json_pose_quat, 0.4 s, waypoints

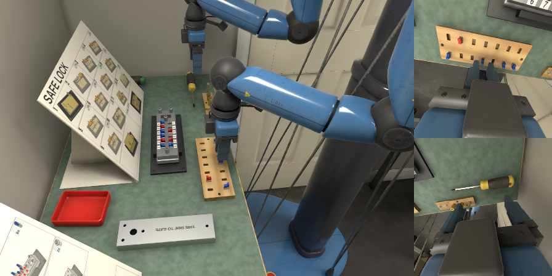R 329 -326 114, 0 0 -100, 0 -100 0, 94. L 301 56 57, 0 0 -100, 0 -100 0, 20. Base. Camera 419 570 575, -11 -74 -67, -99 13 2
{"right": {"position": [0.329, -0.326, 0.114], "rotation": [0.000, -1.000, 0.000, 0.000], "gripper": 0.094}, "left": {"position": [0.301, 0.056, 0.057], "rotation": [0.000, -1.000, 0.000, 0.000], "gripper": 0.020}, "base": [0.000, 0.000, 0.000]}

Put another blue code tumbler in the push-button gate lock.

{"left": {"position": [0.300, 0.057, 0.035]}}
